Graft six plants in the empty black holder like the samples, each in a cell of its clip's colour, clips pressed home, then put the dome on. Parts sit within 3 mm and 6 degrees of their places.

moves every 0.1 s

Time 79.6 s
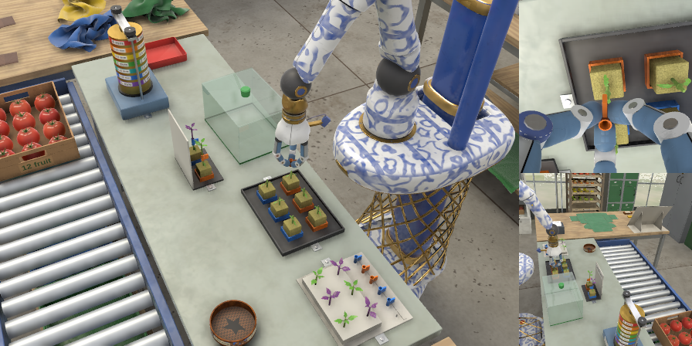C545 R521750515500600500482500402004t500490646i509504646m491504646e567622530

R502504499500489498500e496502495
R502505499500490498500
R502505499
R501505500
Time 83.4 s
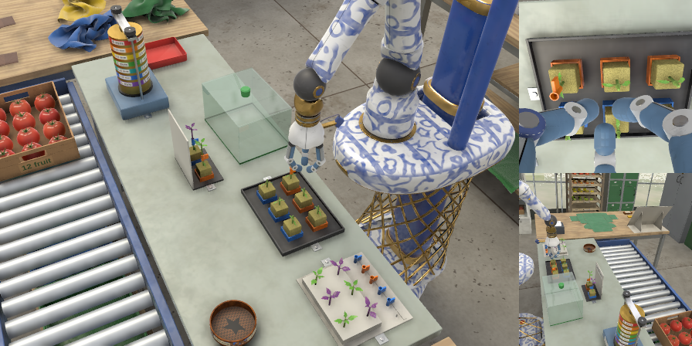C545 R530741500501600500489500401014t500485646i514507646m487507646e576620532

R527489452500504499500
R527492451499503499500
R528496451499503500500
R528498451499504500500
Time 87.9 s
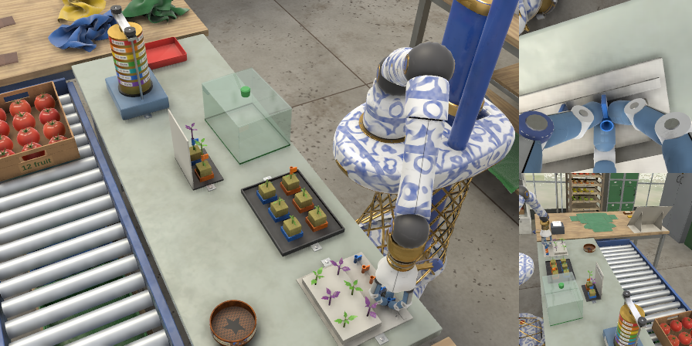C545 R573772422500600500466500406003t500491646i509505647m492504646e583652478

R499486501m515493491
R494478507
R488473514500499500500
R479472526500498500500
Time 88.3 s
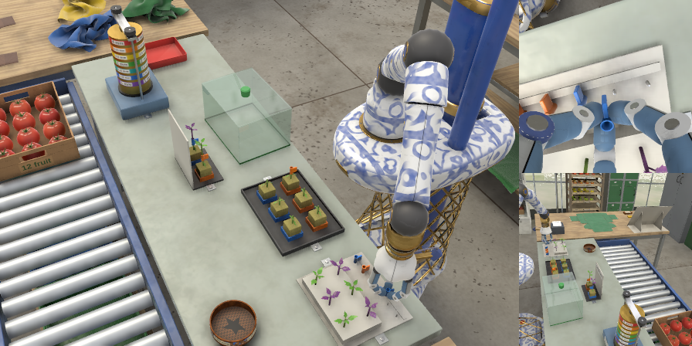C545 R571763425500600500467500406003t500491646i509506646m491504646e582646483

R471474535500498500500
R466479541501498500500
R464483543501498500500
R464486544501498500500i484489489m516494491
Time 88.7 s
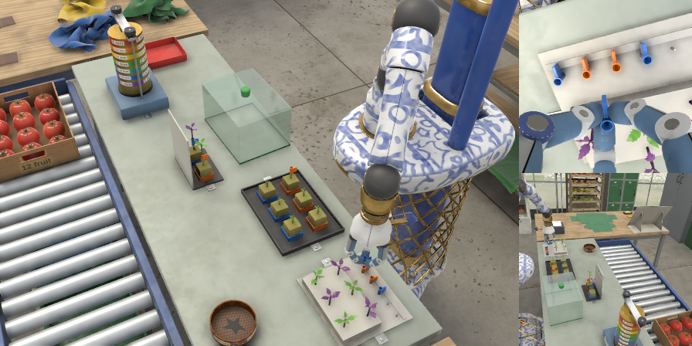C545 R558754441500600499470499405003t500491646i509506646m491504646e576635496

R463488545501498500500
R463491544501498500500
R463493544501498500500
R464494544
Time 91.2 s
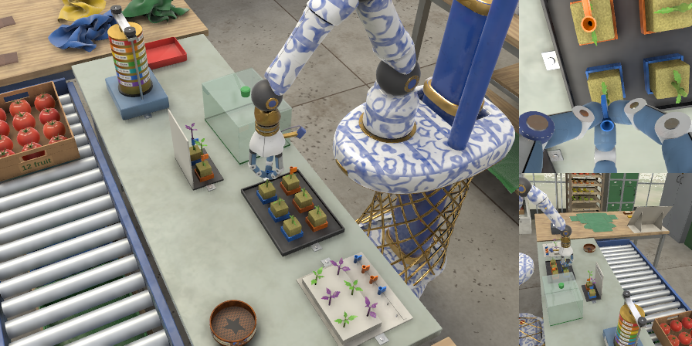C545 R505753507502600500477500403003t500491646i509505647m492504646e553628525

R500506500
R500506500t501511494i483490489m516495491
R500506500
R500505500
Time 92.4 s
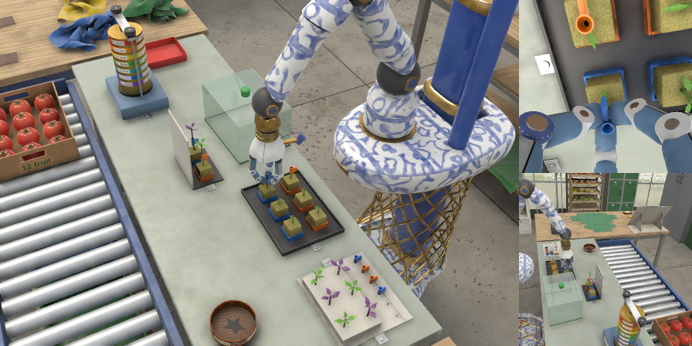C545 R505758507501600500477500403003t500492645i509505646m492505646e550631523

R500499500
Rm515491491
hold
hold
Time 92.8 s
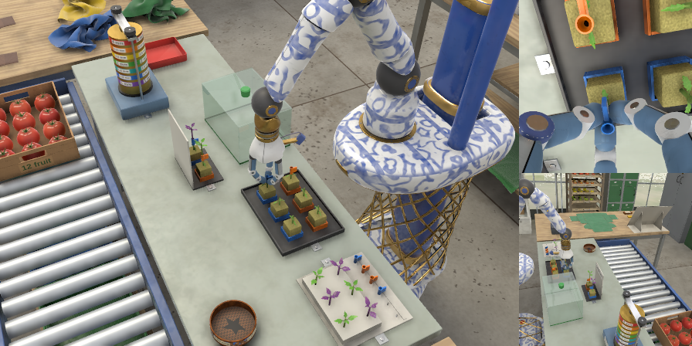C545 R505757507502600500477500403003t500492645i509505647m492505646e550631524

hold
hold
R501498500t500506497i491495495m508496495
R501496500t500501500i499500500m501500500
R500496500t500499500i501500500m499501500
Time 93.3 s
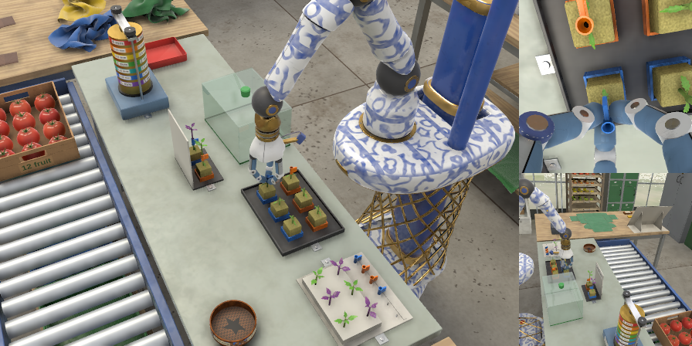C545 R506757507502600500477500403005t500491646i510506647m491505646e551630524

Rt500498500i501500500m499501500
Rt500498499i501500499m498501499
R500499500t500497499i502501499
Rt500497500i503502499m497501500
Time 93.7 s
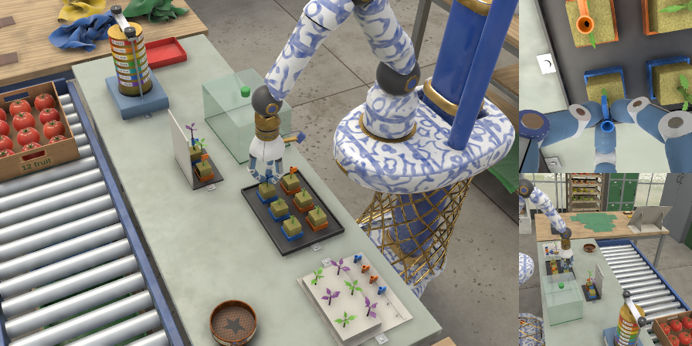C545 R505756507502600500477500403009t500488645i512507647m489506646e551630524

hold
hold
R502481497m499501500
R506464492t500498501
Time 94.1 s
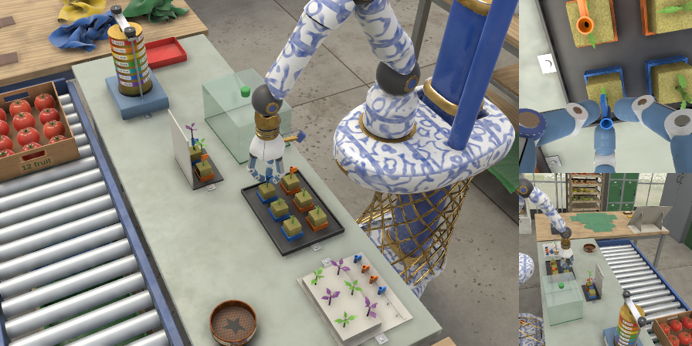C545 R506753507502600500477500403014t500486646i514508646m487507646e553629525

R517463481
R526473470i500499500
R532485462500499500500
R534495459
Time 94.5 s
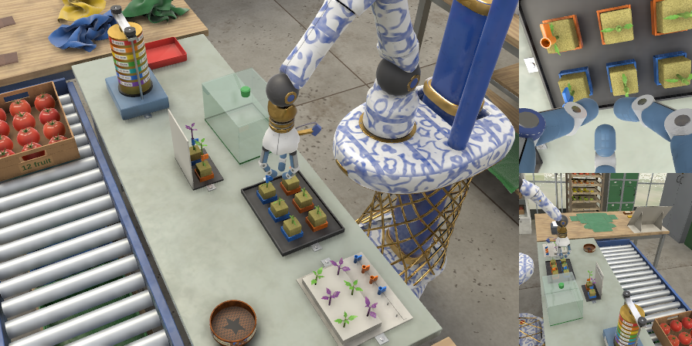C545 R515741495501600500477500403015t500485646i514508646m486508646e565624526

R535499458
R535500458
R536500457
R536500458
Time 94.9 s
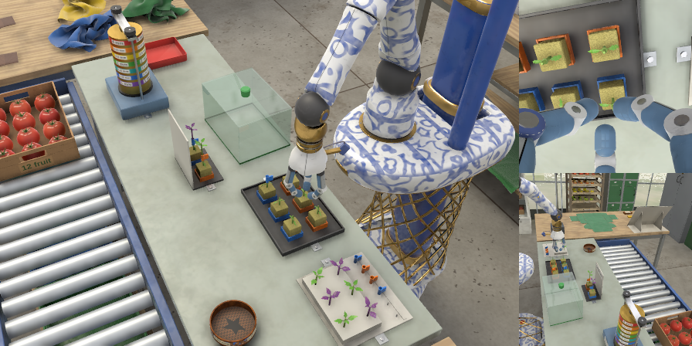C545 R530741477501600500478501403015t500485646i514508646m486508646e569624521

R536500458499499500500
R535500458
R535500458
R535500458
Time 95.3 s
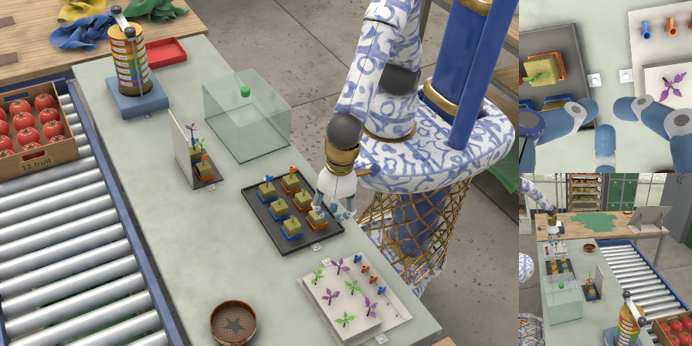C545 R545741460500600500479500402015t500485646i514508646m486508646e572626513

R536500459
R535501459
R534506459
R533514461
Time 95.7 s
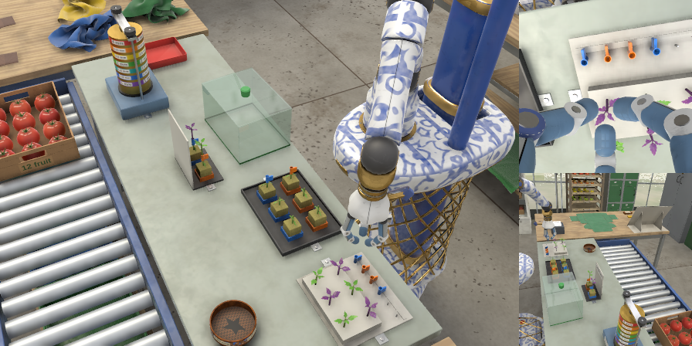C545 R559742442500600500479501402015t500485646i514508646m486508646e576630503

R529526466499499500500
R523536474
R514539484
R507535492
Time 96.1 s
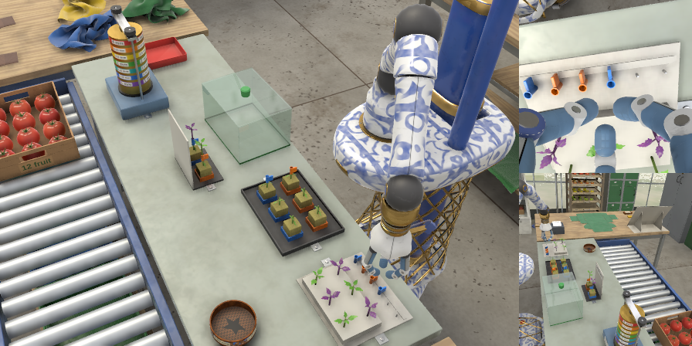C545 R569756430500600501479501402015t500485646i514508646m486508646e578640490

R502521497499500501500
hold
hold
hold
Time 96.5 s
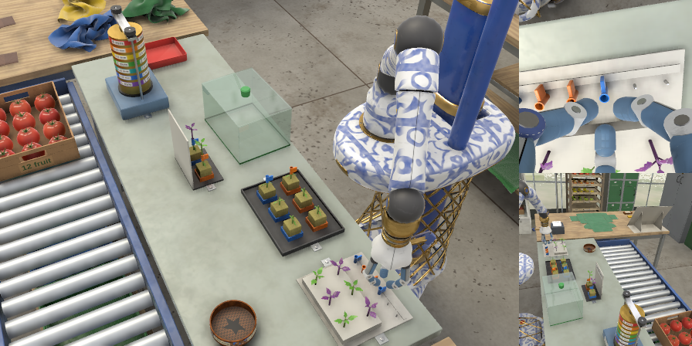C545 R570761429499600500479500402015t500485646i514508646m486508646e578642487

hold
hold
R499508501
R499517502
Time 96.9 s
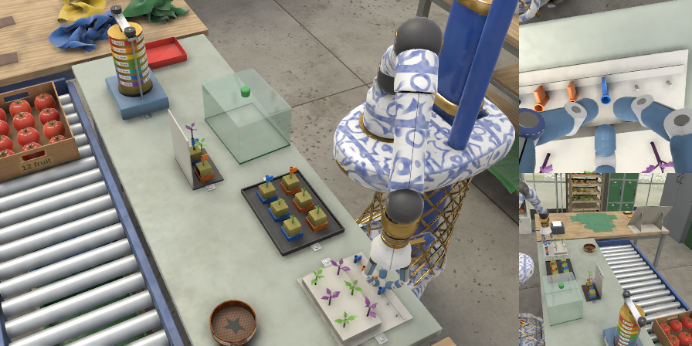C545 R570763429499600500479500402015t500485646i514508646m486508646e578643486

R499521501
R500519501
R500514500
R500510500
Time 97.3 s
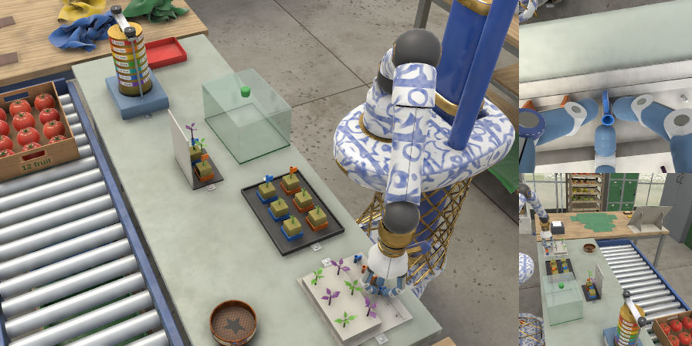C545 R569771430500600500479500402015t500485646i514508646m486508646e577647483

R500505500
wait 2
Rt500502500i498499500m502499500
Rt500505500i496498500m504498500
hold
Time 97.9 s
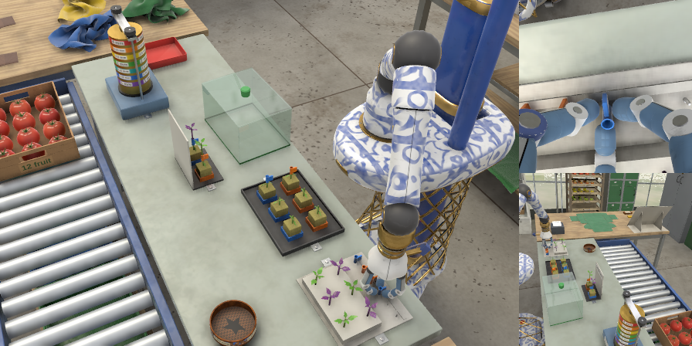C545 R569772430499600500479500402012t500487646i513507646m488507646e577648482

Rt500505500i496498500m504498500
Rt500505500i496498500m504498500
Rt500501500i499500500m501500500
Rt500504497i493496496m507496496
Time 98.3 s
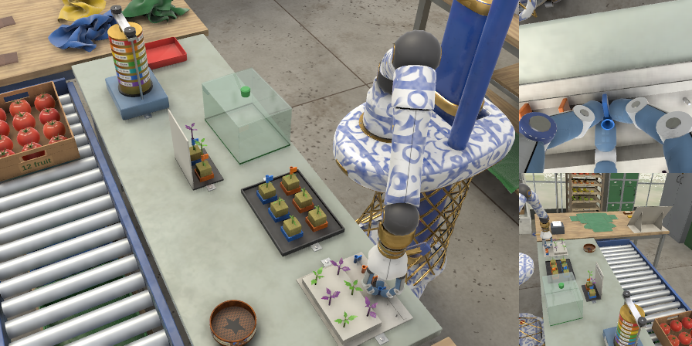C545 R570771430499600500479500402006t500490647i511506647m490506647e577648482

Rt500509494i487492491m513492491
Rt500512493i483490489m516491489
Ri484491490
Rm514493491
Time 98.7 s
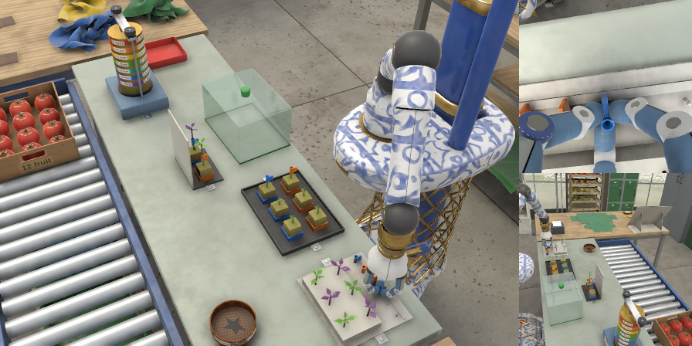C545 R570771430499600500479500402003t500491646i510505646m492504645e577648482

hold
hold
R500493500
R499485500
R496478504
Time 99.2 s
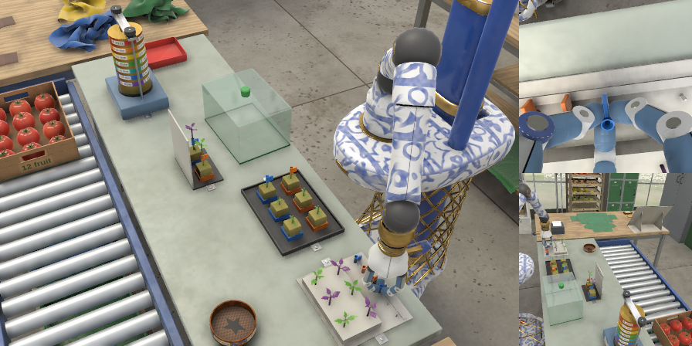C545 R569769430499600500479500402003t500491646i510505646m492504645e577646483

R492474509
R483472518
R474473527
R469477533
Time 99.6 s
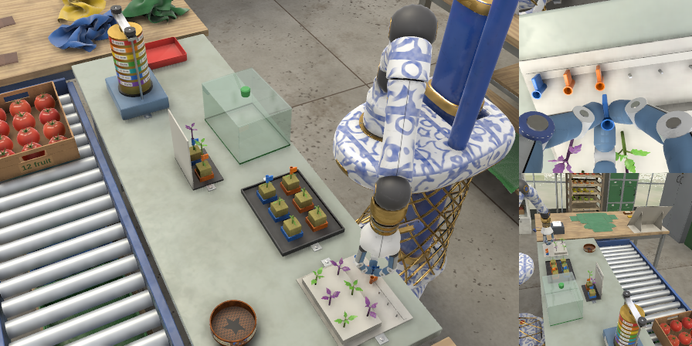C545 R563758437499600499479499402003t500491646i510505646m492504645e575638493

R467481535e491482527
R466485536e492485525
R465488537i484491490m514494492
R465490537
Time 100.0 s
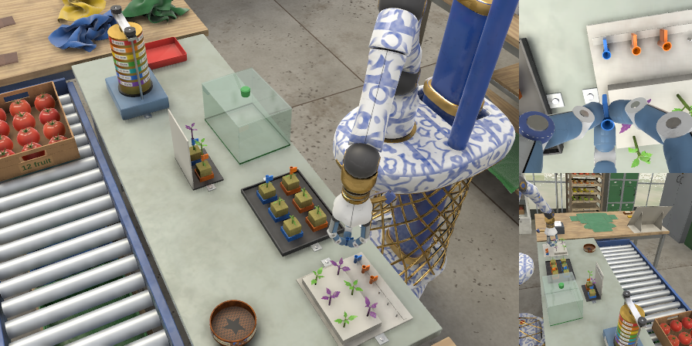C545 R549751452500600499479499402003t500491646i510505646m492504645e571630505

R465492537501500500500
R465494537
R464496537
R464497537
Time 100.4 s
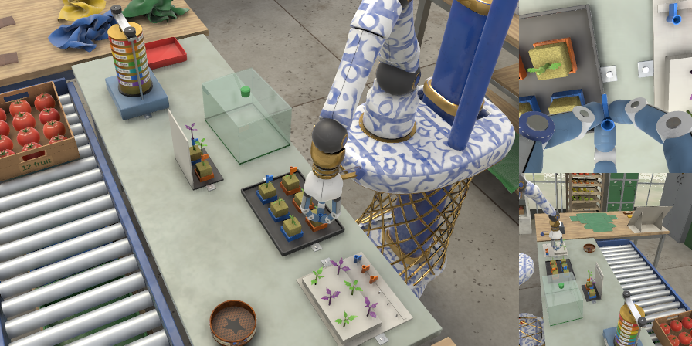C545 R534748468500600499480499402003t500491646i510505646m492504645e566627514

R464499538
R465500538
R465502537
R470504532
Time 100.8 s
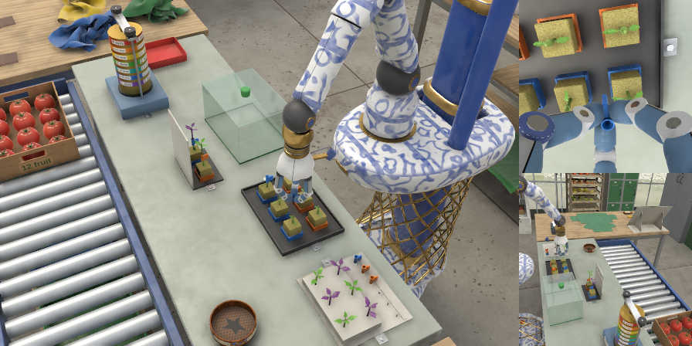C545 R519748484500600499480499402003t500491646i510505646m492504645e561627520

R477506525
R487504514
hold
Ri484490489m514495492
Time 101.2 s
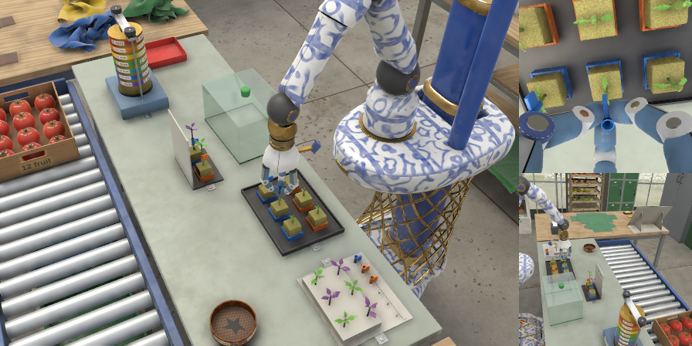C545 R513750491500600499480499402003t500491646i510505646m492504645e557627522

hold
hold
R500502501500500499500
R500504501500500498500
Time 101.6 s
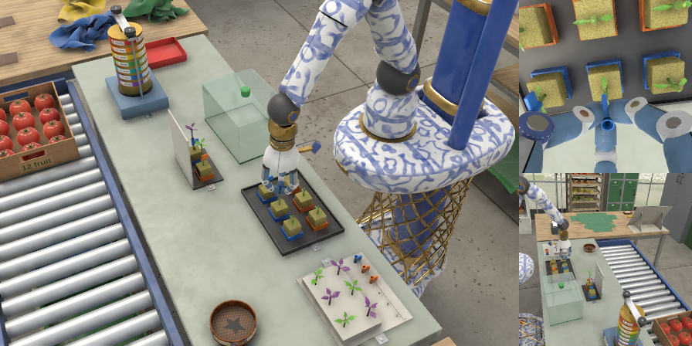C545 R513750491500600500480500402004t500491646i510505646m492505645e557628522

R500506501
R500506500
R501505500
R500505500
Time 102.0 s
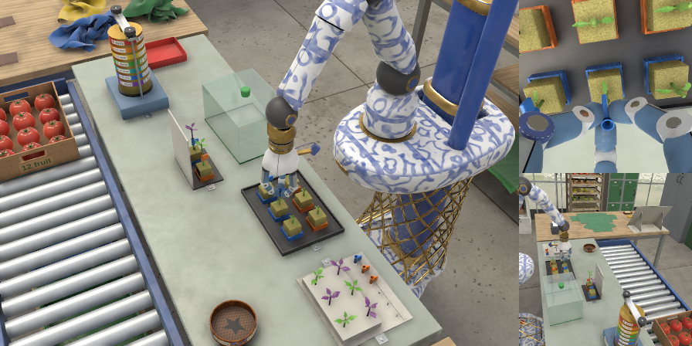C545 R513753491502600500479500402004t500491646i510505646m492505645e555629521

R500506500
R500506500
R500506500
R500505500
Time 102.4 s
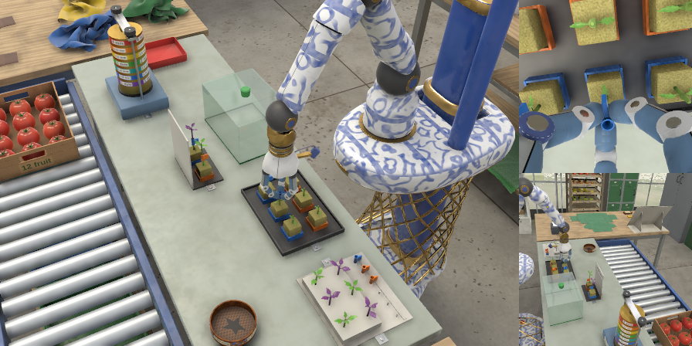C545 R513755491502600500480500402004t500491646i510505646m492505645e554630520

R500504500
R500504500
R500504501
R500505501
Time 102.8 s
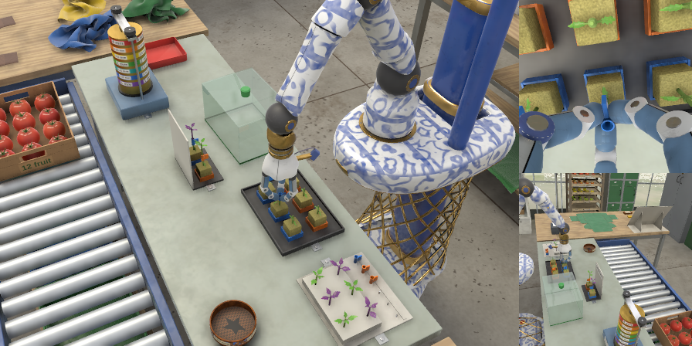C545 R513757491501600500480500402003t500491646i510505646m492505645e553630520

R501506500
R501507500
R501509500
hold
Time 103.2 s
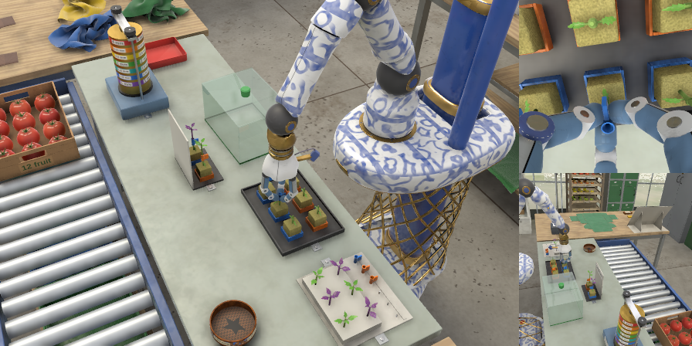C545 R513758491501600499479500402003t500492645i510505645m492505645e552631519

R500499500
Ri485492491m514492491
hold
hold
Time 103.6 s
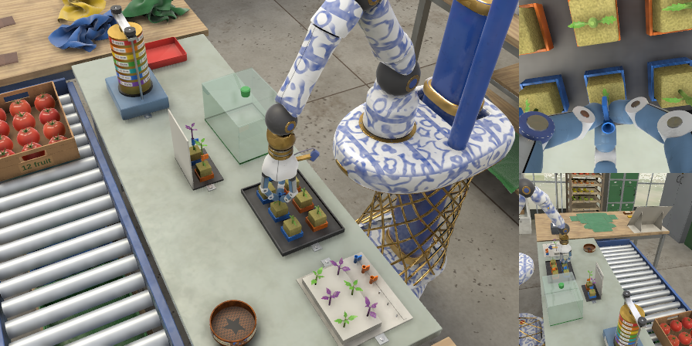C545 R513757491501600500480500402003t500492645i510505646m492504645e552631519

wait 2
R501498500t500506497i490495495m509495495
R501497500t500501499i498499499m502499499
R500497500t500499500i501500500m499500500
R500497500t500499500i501500500m499501500
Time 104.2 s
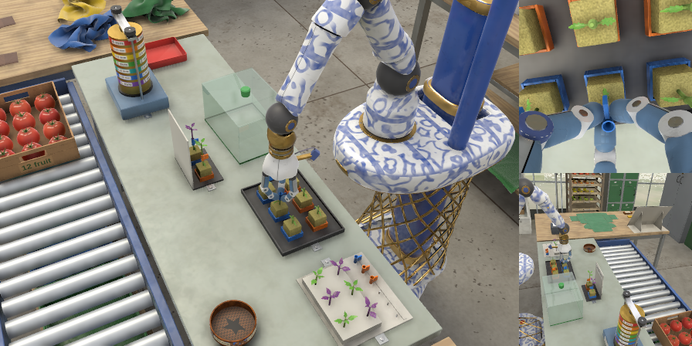C545 R513757491501600500480500402006t500490646i512506646m491505646e553630520

Rt500498500i501501500m498501500
Rt500498499i502501499
Rt500498499i502501499m498501499
hold
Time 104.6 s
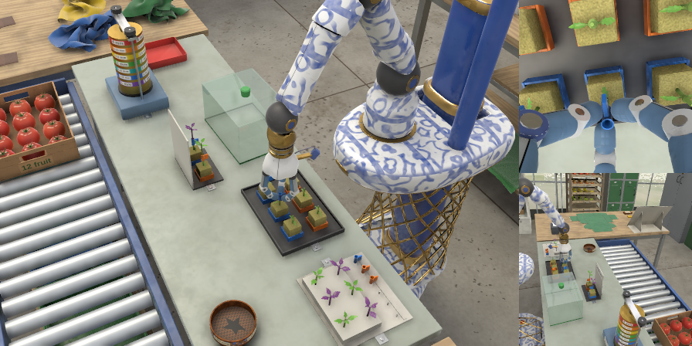C545 R513756491501600500480500402010t500488645i513507646m489506646e553630520

Rt500499500i499500500m499501500
hold
R501497499t500497502i500501501m498502502
R504482496
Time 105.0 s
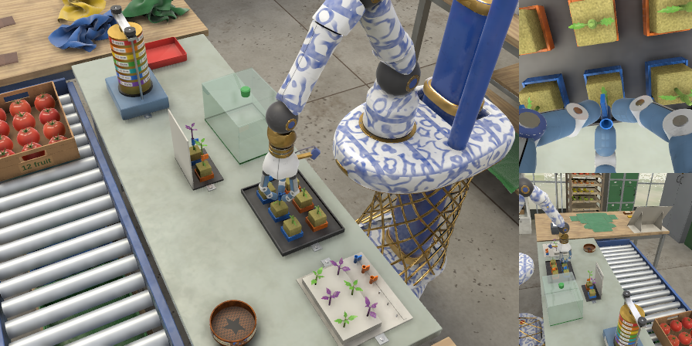C545 R514755491502600500479500402013t500486646i513507646m487508646e554630520

R510468490
R523472477t500499500
R534485465
R540495459
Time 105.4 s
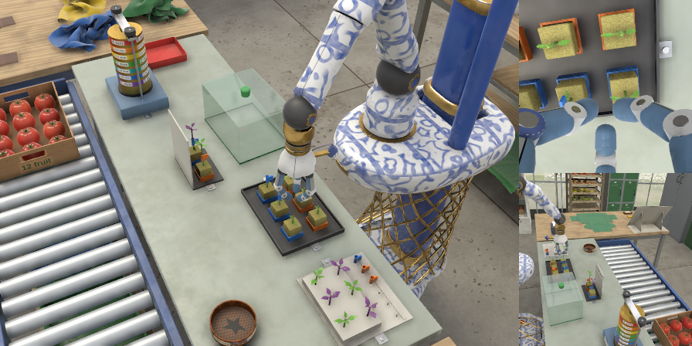C545 R524745480501600500480500402015t500484646i514508646m486508647e563626521

R541498459
R541500460
R541500459
R541500459
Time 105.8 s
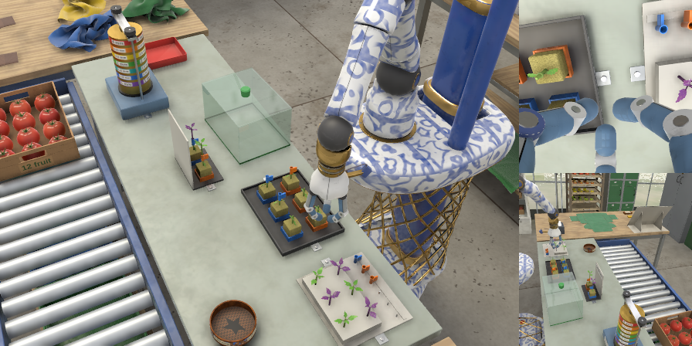C545 R541745462501600500479501402015t500484646i514508646m486508647e568626514

R541500459499500500500
R540501460
R540505460
R537516464500500500500
